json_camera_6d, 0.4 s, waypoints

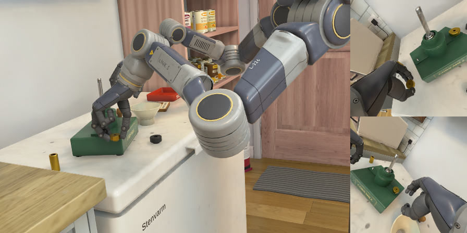R -147 -74 1165, -16 97 16, -97 -12 -22, 38, tips 15 20 124, 24 73 125, 7 74 125, -10 40 66, -21 39 59. L -150 44 937, 8 96 27, 99 -5 -12, 20, tips 15 -27 124, 24 -61 126, 6 -63 126, -10 -43 56, -22 -42 51. Base. Camera 1208, -8 -96 -27
{"right": {"position": [-0.147, -0.074, 1.165], "rotation": [0.195, 0.189, -0.962, -0.968, -0.119, -0.220], "gripper": 0.038, "thumb": [0.015, 0.020, 0.124], "index": [0.024, 0.073, 0.125], "middle": [0.007, 0.074, 0.125], "ring": [-0.010, 0.040, 0.066], "little": [-0.021, 0.039, 0.059]}, "left": {"position": [-0.150, 0.044, 0.937], "rotation": [0.100, -0.280, 0.955, 0.991, -0.052, -0.119], "gripper": 0.020, "thumb": [0.015, -0.027, 0.124], "index": [0.024, -0.061, 0.126], "middle": [0.006, -0.063, 0.126], "ring": [-0.010, -0.043, 0.056], "little": [-0.022, -0.042, 0.051]}, "base": [0.000, 0.000, 0.000]}

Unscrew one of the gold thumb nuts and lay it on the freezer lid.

{"right": {"position": [-0.186, -0.058, 1.127], "rotation": [0.041, 0.259, -0.965, -0.998, 0.056, -0.027], "gripper": 0.038, "thumb": [0.015, 0.020, 0.124], "index": [0.024, 0.074, 0.125], "middle": [0.007, 0.074, 0.125], "ring": [-0.010, 0.040, 0.066], "little": [-0.021, 0.039, 0.059]}, "left": {"position": [-0.130, 0.080, 0.927], "rotation": [0.325, -0.289, 0.901, 0.941, 0.007, -0.337], "gripper": 0.005, "thumb": [0.015, -0.035, 0.122], "index": [0.024, -0.059, 0.125], "middle": [0.006, -0.056, 0.124], "ring": [-0.011, -0.042, 0.056], "little": [-0.021, -0.042, 0.051]}, "base": [0.000, 0.000, 0.000]}
